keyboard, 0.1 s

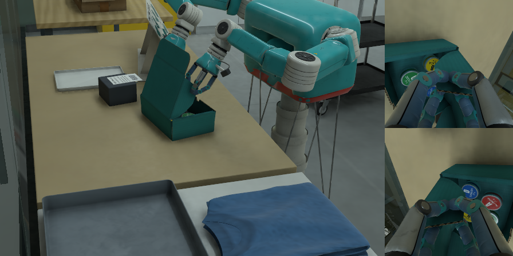R -91 668 1781, -44 83 -36, 86 27 -43, 2, tips 0 -7 122, 8 0 122, 0 9 121, -10 0 122. L 19 666 1593, -51 84 -21, -15 -32 -94, 3, tips 0 8 122, 8 0 123, 0 -9 122, -10 0 122. Base. Camera 1629, 1 45 89, 100 -2 0

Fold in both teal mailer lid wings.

R> d4 f7 w2 k2 j2 x2 L> d1 f3 w3 i1 q2 j2 x3 ring -1 0 1
